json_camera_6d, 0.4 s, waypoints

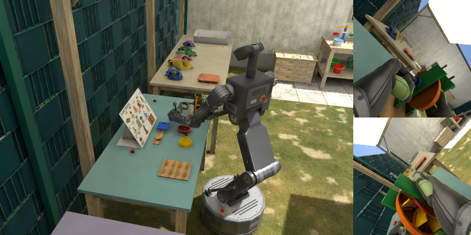R 162 -142 2462, -79 -37 49, 61 -38 70, 30, tips 56 103 75, 26 143 97, 4 153 102, -17 145 97, -40 123 85. L 122 -113 2452, 96 -16 24, 29 55 -78, 0, tips 21 -44 80, 17 -47 124, 6 -44 75, -10 -40 67, -22 -38 60. Base. Camera 1282, 2 -85 -52
{"right": {"position": [0.162, -0.142, 2.462], "rotation": [0.072, -0.850, -0.522, 0.606, -0.378, 0.699], "gripper": 0.030, "thumb": [0.056, 0.103, 0.075], "index": [0.026, 0.143, 0.097], "middle": [0.004, 0.153, 0.102], "ring": [-0.017, 0.145, 0.097], "little": [-0.040, 0.123, 0.085]}, "left": {"position": [0.122, -0.113, 2.452], "rotation": [0.009, -0.816, -0.578, 0.290, 0.555, -0.780], "gripper": 0.000, "thumb": [0.021, -0.044, 0.080], "index": [0.017, -0.047, 0.124], "middle": [0.006, -0.044, 0.075], "ring": [-0.010, -0.040, 0.067], "little": [-0.022, -0.038, 0.060]}, "base": [0.000, 0.000, 0.000]}

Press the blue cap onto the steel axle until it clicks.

{"right": {"position": [0.161, -0.142, 2.462], "rotation": [0.073, -0.850, -0.522, 0.607, -0.378, 0.699], "gripper": 0.030, "thumb": [0.056, 0.103, 0.074], "index": [0.026, 0.143, 0.097], "middle": [0.004, 0.153, 0.102], "ring": [-0.017, 0.145, 0.098], "little": [-0.040, 0.122, 0.086]}, "left": {"position": [0.123, -0.113, 2.452], "rotation": [0.009, -0.816, -0.578, 0.289, 0.555, -0.780], "gripper": 0.000, "thumb": [0.021, -0.044, 0.080], "index": [0.016, -0.049, 0.125], "middle": [0.006, -0.043, 0.075], "ring": [-0.010, -0.040, 0.067], "little": [-0.023, -0.038, 0.061]}, "base": [0.000, 0.000, 0.000]}
